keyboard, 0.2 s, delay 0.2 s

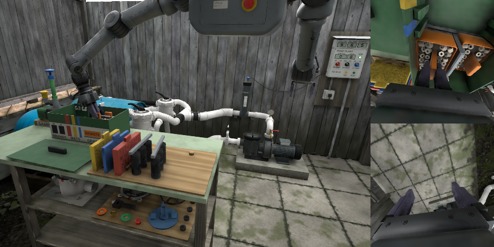R 694 293 1318, 0 100 0, -90 0 43, 94. L -469 386 1150, 34 94 -10, 26 0 96, 16. Base. Camera 1373, 1 35 94, 100 -2 0

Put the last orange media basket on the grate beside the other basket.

L> f9 x7
